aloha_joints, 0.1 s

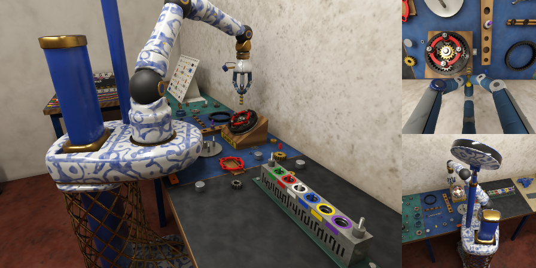R joints -70 39 -39 86 26 65 -54, 430 360 221, 0 0 -100, 18 98 0, 5, tips 0 -11 146, 8 5 146, -10 5 146. Torso joints 578. Base. Camera 219 -753 509, 1 91 -41, 100 -2 -4
[-1.221, 0.683, -0.683, 1.495, 0.457, 1.130, -0.936, 0.03, 0.000, -0.011, 0.146, 0.008, 0.005, 0.146, -0.010, 0.005, 0.146, 0.578, 0.000, 0.000, 0.000]

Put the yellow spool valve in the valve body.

[-1.207, 0.625, -0.715, 1.589, 0.443, 1.102, -1.008, 0.00, 0.000, -0.001, 0.141, -0.004, -0.003, 0.138, 0.003, -0.002, 0.138, 0.578, 0.000, 0.000, 0.000]
